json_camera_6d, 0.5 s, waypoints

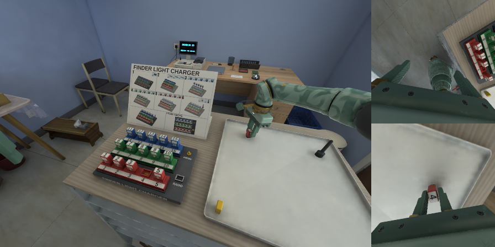R 298 39 646, -1 78 63, -15 -62 77, 25. L -408 86 273, 0 78 62, 90 -27 35, 110. Base. Head -7 39. Camera 469, 0 -78 -62
{"right": {"position": [0.298, 0.039, 0.646], "rotation": [-0.989, 0.085, -0.125, -0.151, -0.623, 0.768], "gripper": 0.025}, "left": {"position": [-0.408, 0.086, 0.273], "rotation": [-0.445, -0.557, 0.701, 0.895, -0.275, 0.350], "gripper": 0.110}, "base": [0.000, 0.000, 0.000], "head": [-0.114, 0.674]}

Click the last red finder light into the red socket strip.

{"right": {"position": [0.298, 0.039, 0.646], "rotation": [-0.989, 0.087, -0.122, -0.150, -0.622, 0.768], "gripper": 0.001}, "left": {"position": [-0.407, 0.086, 0.273], "rotation": [-0.445, -0.556, 0.701, 0.895, -0.275, 0.350], "gripper": 0.110}, "base": [0.000, -0.001, 0.000], "head": [-0.114, 0.674]}
